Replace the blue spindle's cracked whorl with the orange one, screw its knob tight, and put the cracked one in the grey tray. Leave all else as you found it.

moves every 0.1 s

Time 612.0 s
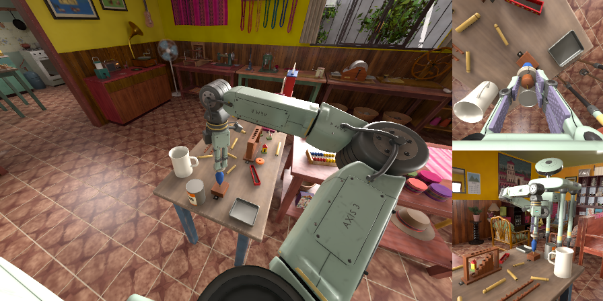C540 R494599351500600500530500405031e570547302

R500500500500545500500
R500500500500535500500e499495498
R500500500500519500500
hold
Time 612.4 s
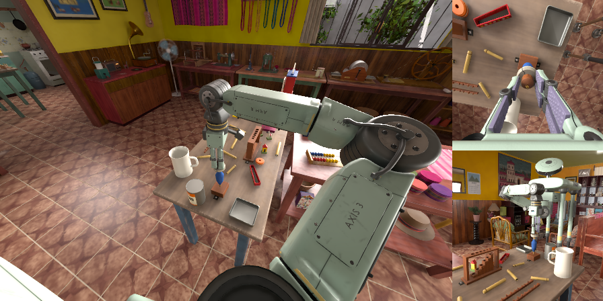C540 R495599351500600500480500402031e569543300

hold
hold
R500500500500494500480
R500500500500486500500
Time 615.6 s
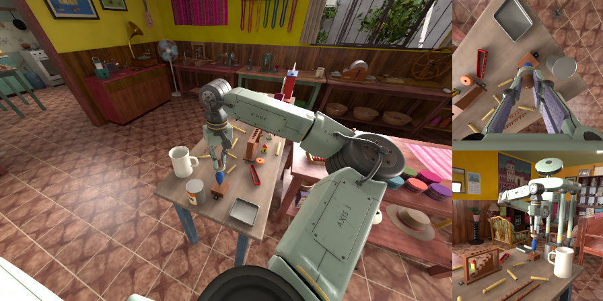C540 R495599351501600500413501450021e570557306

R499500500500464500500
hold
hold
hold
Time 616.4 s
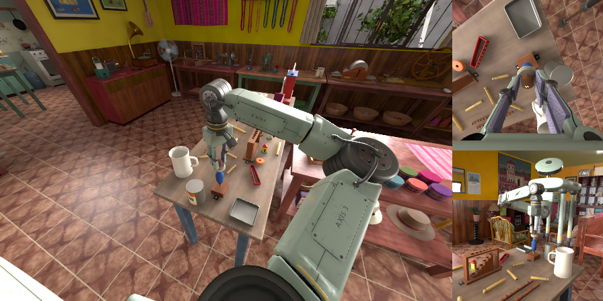C540 R495599351500600500421500439030e570558306

R500499500500553500500e500478491
R500500500500555500500
R500500500500556500500
R500500500500556500500
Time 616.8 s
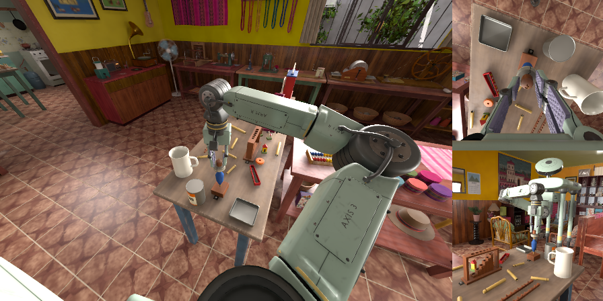C540 R494599351500600500402500520030e570550303

R501500500500555500500e499489495
R500500500500555501500e500496498
R500500500500555501500e501502500
R500500500500555500500e500501500
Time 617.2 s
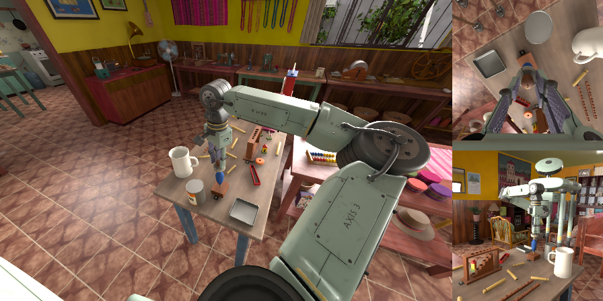C540 R495599351500600500444500583030e570547302

R500500500500556500500e500503501
R500500500500556500500e500501501
R500500500500555500500e500497499
R500500500500555500500e500499500
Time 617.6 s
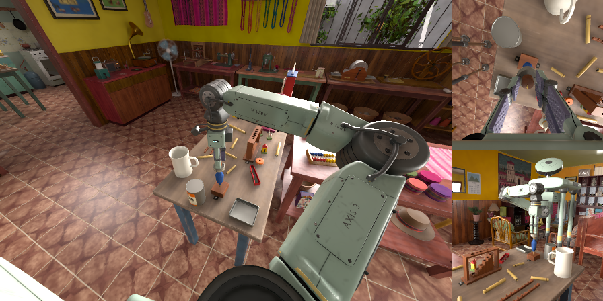C540 R495599351500600500520500598030e570547302

R500500500500555500500e500499499
R500500500500554500500e500503501
R500500500500554500500e500500500
R500500500500555500500e501503501
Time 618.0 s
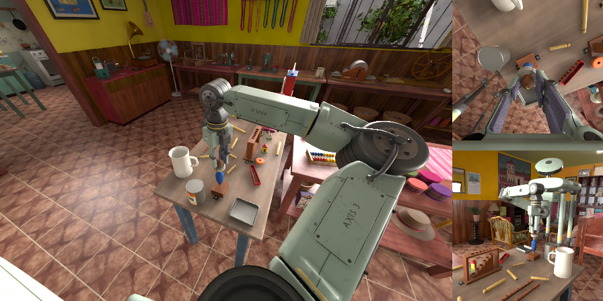C540 R495599351500600500583500556030e570547302

R500500500500556500500
R499500500500555500500e500500500
R500499500500555500500e500499499
R500500500500555500500e501505502
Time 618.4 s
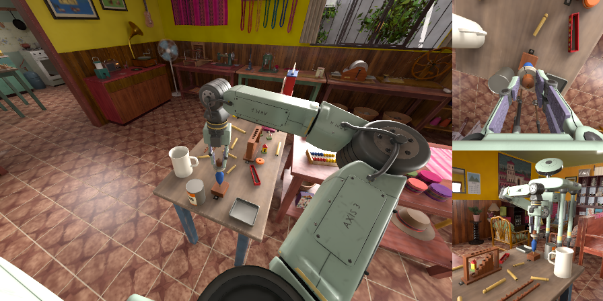C540 R494599351500600500600500490031e570547302

R501500500500555500500e500499499
R500500500500555500500e501504502
R500500500500556500500e500499500
R499500500500556500500e500500500
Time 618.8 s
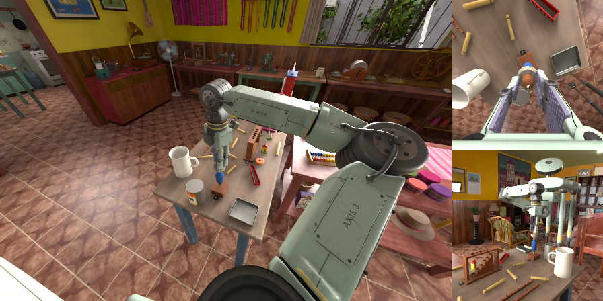C540 R495599351500600500556500417030e570548302

R500500500500555500500e499498499
R500500500500553500500
R500500500500545500500
R500500499500533500500
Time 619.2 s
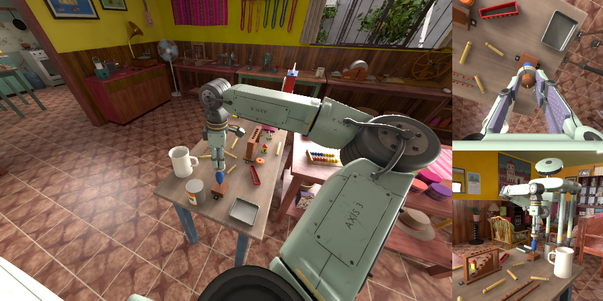C540 R494599351500600500491500400030e569543300

R500500500500519500500
hold
hold
hold
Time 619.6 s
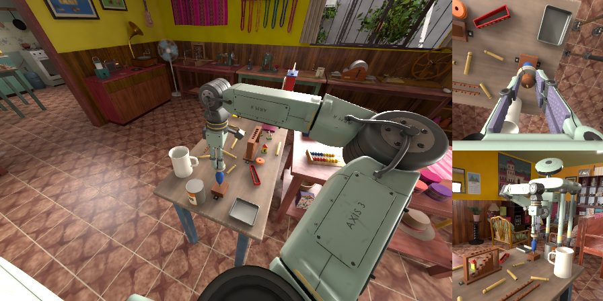C540 R494599351500600500479500402030e568541299

R500500500500494500480e502506503
R500500500500485500500
R500500500500469500500
R500500500500453500500
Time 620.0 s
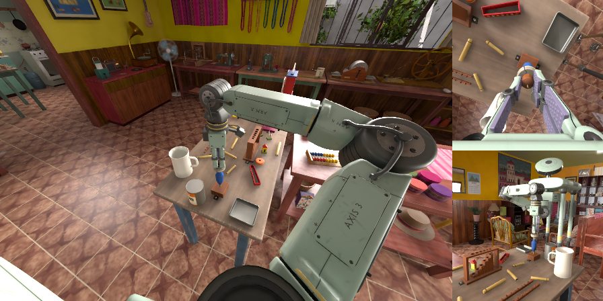C540 R495599351500600500509500400022e569545301

R500500500500444500500
R500500500500443500500e502524510
R500499500500443500500
R500499500500443500500
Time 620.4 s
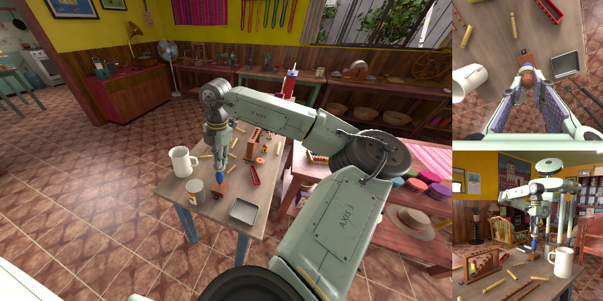C540 R494599351500600500571500430022e570553304

R500499500500442500500e500506503
R500499500500444500500
R500499500500444500500e500497499
R500499500500443500500e500497499
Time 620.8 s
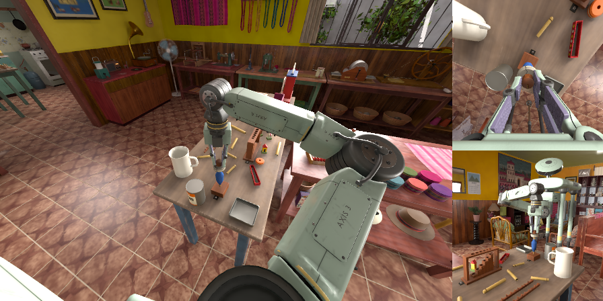C540 R494599351500600500599500513021e570556305

R500499500500443500500e500499500
R500499501500443500500e499498500
R500499501500443500500
R500498501500443500500e500497499
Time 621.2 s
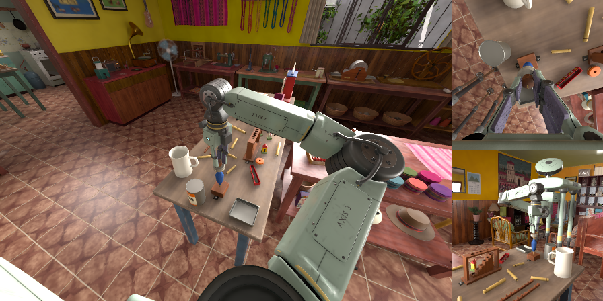C540 R495599351500600500559500581021e570556305

R500498501500442500500
R500498500500443500500e500495498
R500498500500444500500e500497499
R499498500500444500500e500499500
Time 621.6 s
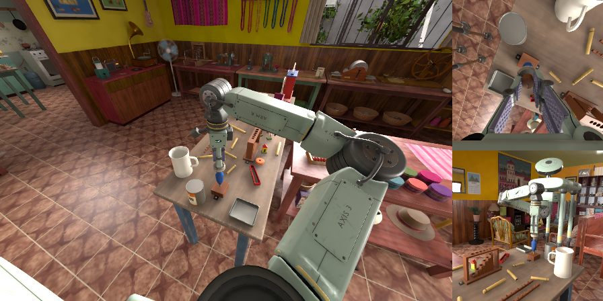C540 R495599351500600500483500599021e571556305

R499498500500443500500e499498500
R499498500500442500500
R499498500500444500500e500497499
R499497500500443500500e500499500
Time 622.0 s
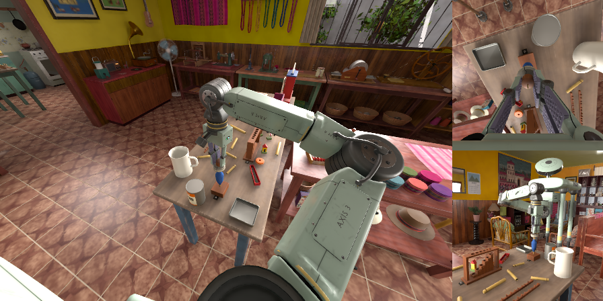C540 R495599351500600500417500556021e570556305

R499497500500443500500e500497499
R499497500500443500500e500499500
R499497500500442500500e500500500
R499497500500444500500e500497499
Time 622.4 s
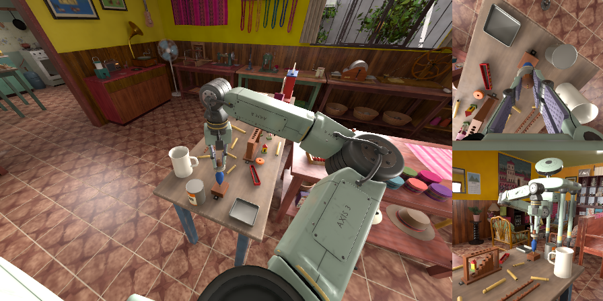C540 R495598351500600500402500478021e570556305

R499497500500443500500
R500497499500447500500
R500497499500465500500e500508503
R500497499500486500500
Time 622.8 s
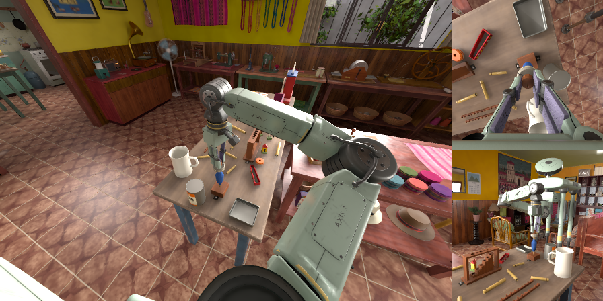C540 R495599351500600500431500428021e570559306

hold
hold
R500497499500505500510
R500497499500511500509
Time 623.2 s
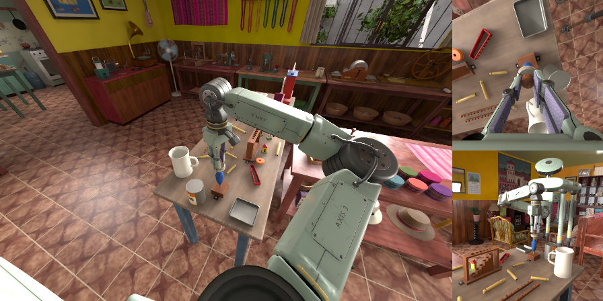C540 R495598351500600500430500429025e570559306

R500498500500528500500
R500501501500544500500
R500501500500553500500
R500500499500556500500
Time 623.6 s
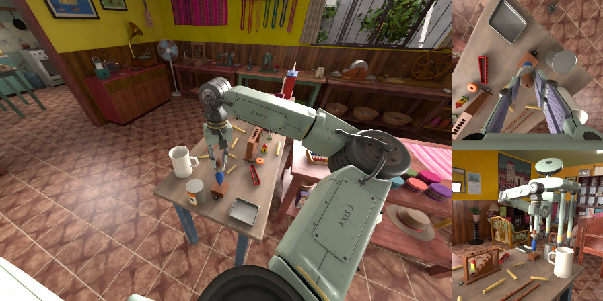C540 R495598351501600500401501483031e570553305

R500500500500555501500e499478490
R500500500500555501500e498482492
R500500500500556500500e500494497
R500501500500555500500
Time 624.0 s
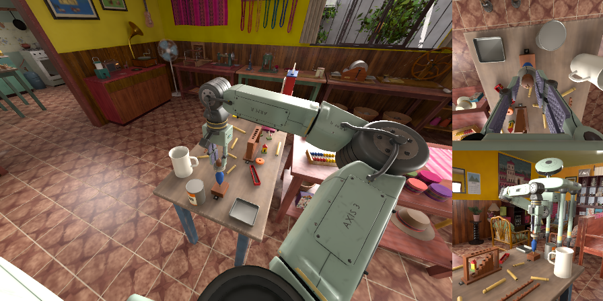C540 R494598351500600500418500557031e570547302

R500501501500555500500e500500500
R500500500500556500500e500499499
R500500500500556501500e501506502
R500500500500554500500e501499499
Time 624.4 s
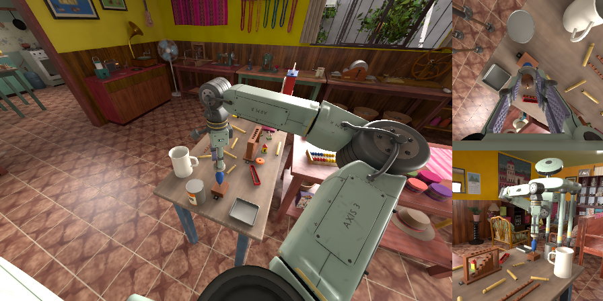C540 R495598351500600500482500598031e570547302

R500500500500555500500e501503501
R500500500500555500500e500498499
R500501500500555500500e501501500
R500500500500556500500e500498499
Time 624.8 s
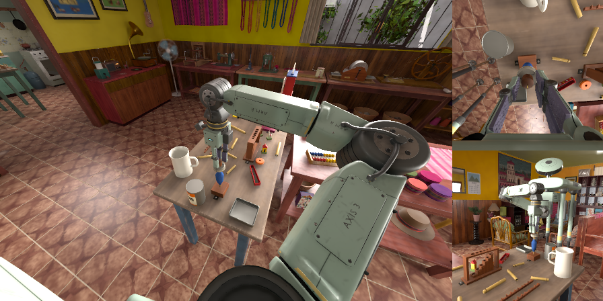C540 R495599351500600500556500583031e570547302

R500500500500556500500e500502501
R500500500500555500500e500500500
R500501500500555500500e501503501
R500501500500555500500e500501500
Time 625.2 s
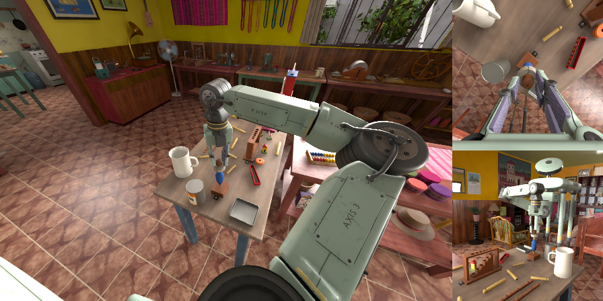C540 R495599351500600500596500528031e570547302

R500500500500555500500e500497498
R500500500500555500500e500499499
R500500500500556500500e500499500
R500501500500555500500e501503501
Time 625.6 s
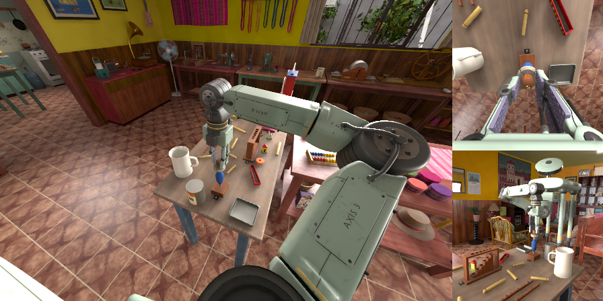C540 R495599351500600500583500444031e570547301

R500500500500555500500e500499500
R500500500500555500500e500503501
R500500500500556500500
R500501500500553500500e497487495
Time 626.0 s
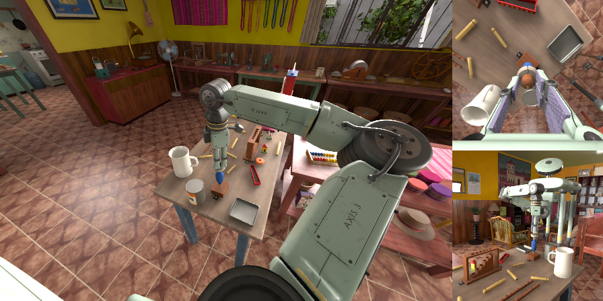C540 R495599351500600500520500402031e570546301

R500500500500545500500
R500500500500535500500e499495498
R500500500500519500500
R500500500500507500500
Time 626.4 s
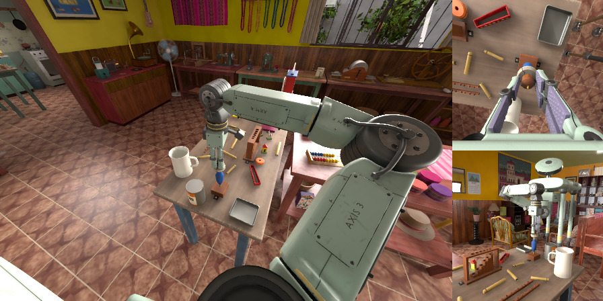C540 R495599351500600500479500402031e569543300

hold
hold
R500500500500494500480
R500500500500486500500
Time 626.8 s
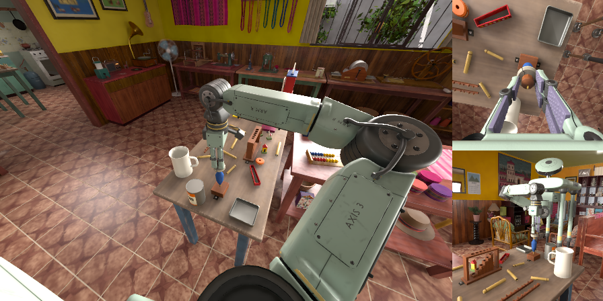C540 R495599351500600500484500401030e569543300

R500500500500469500500
R500500500500453500500e503521509
R500500500500444500500
R500500500500443500500
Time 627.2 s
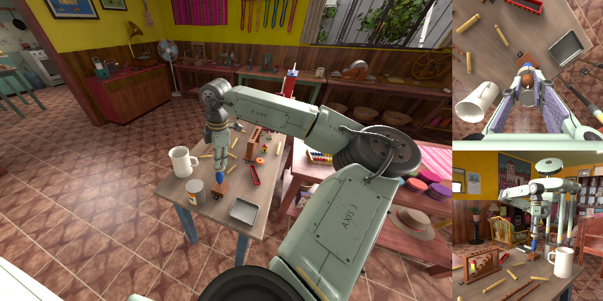C540 R495599351500600500548500412022e570550303

R500500500500443500500
R500499500500444500500e500511505
R500499500500444500500e500504502
R500499500500442500500e500504502
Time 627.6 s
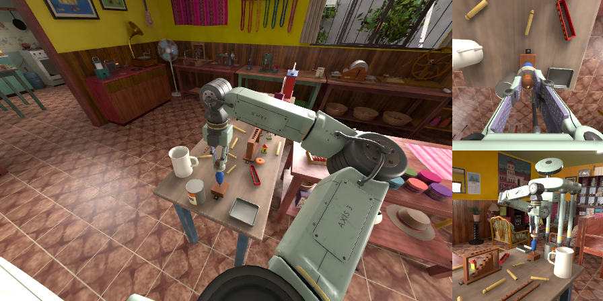C540 R495599351500600500596500473021e571555305

R500499500500443500500e499498500
R500499500500443500500
R500499500500442500500e499496499
R500499500500442500500
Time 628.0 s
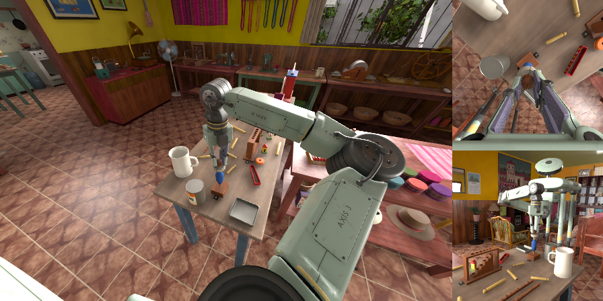C540 R495599351500600500590500543021e570556305

R500499500500444500500e500497499
R500499500500443500500e500497499
R500498500501443500500e500500500
R500498500500442500500e499498500
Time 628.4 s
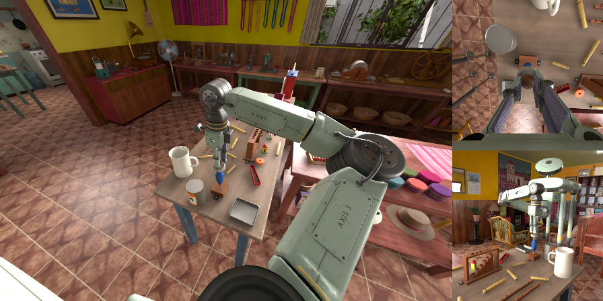C540 R495599351500600500533500595021e570556305

R500498500500443500500
R500498500501443500500e500496498
R500498500500443500500e500499500
R500498500500443500500e500496499
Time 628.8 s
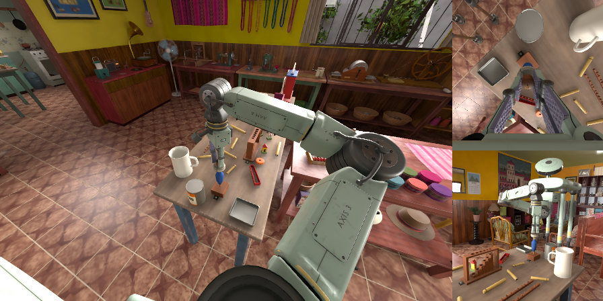C540 R495599351500600500445501584021e570556305

R500498500500442500500e500499500
R500498500500443500500e500501500
R500498500500443500500e500498499
R500497500500443501500
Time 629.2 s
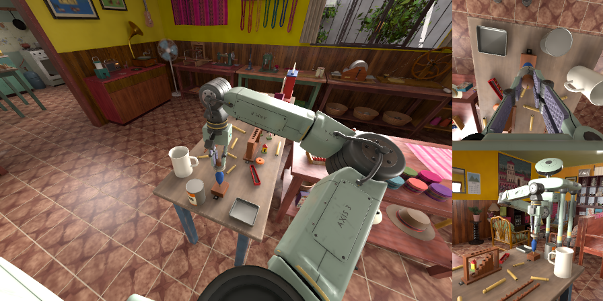C540 R495599351500600500402501518021e570556305

R500497500500443500500e500497499
R499497500500443500500e500497499
R499497500500442501500
R500497500500447500500
